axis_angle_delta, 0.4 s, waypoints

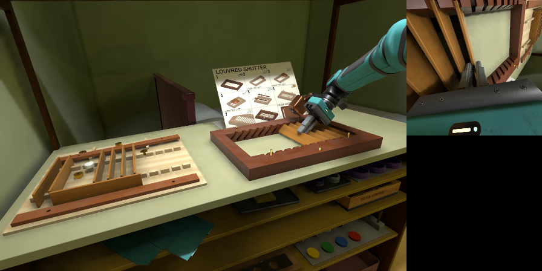R 696 -66 39, -18 68 -71, -18 69 70, 10. Base. Camera -43 322 346, 93 -2 -37, -4 -100 -7

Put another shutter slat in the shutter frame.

position: 0.3 -1.0 3.3; gripper: 1.0
base: 0.0 0.0 0.0
